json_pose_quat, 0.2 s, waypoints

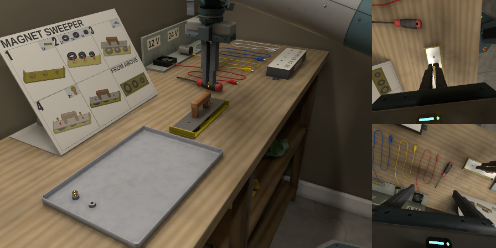R 694 -291 254, 0 0 -100, 0 100 0, 128. L 581 -46 102, 0 1 -100, -98 19 0, 10. Camera 338 875 473, 28 -83 -48, -95 -32 0
{"right": {"position": [0.694, -0.291, 0.254], "rotation": [0.001, 0.000, -1.000, -0.001], "gripper": 0.128}, "left": {"position": [0.581, -0.046, 0.102], "rotation": [0.003, -0.637, 0.771, 0.004], "gripper": 0.010}}

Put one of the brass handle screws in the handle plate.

{"right": {"position": [0.694, -0.290, 0.254], "rotation": [0.000, 0.000, -1.000, 0.000]}, "left": {"position": [0.577, -0.067, 0.085], "rotation": [0.002, -0.640, 0.768, 0.000], "gripper": 0.000}}
